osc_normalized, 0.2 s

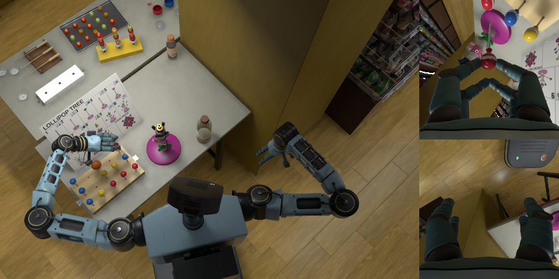R 276 -385 243, 0 0 -100, 0 100 0, 112, tips 19 -66 131, 19 66 131, -19 66 131, -19 -66 131. L 492 225 216, 12 -80 -59, 62 52 -58, 18, tips 18 16 130, 19 -18 131, -19 -5 126, -19 5 126. Base. Camera -233 55 1897, 36 -11 -93, -24 -97 3

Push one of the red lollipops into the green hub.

[0.000, 0.000, 0.000, 0.000, 0.000, 0.000, -1.00, 0.000, 0.000, 0.000, 0.000, 0.000, 0.000, 0.000, 0.000, 0.000, 0.000, 0.000, 0.000, 0.272, -0.150, -0.163, -0.170, 0.241, 0.145, 0.94, 0.000, 0.000, 0.000, 0.000, 0.000, 0.000, 0.000, 0.000, 0.000, 0.000, 0.000, 0.000, 0.000, 0.000, 0.000]
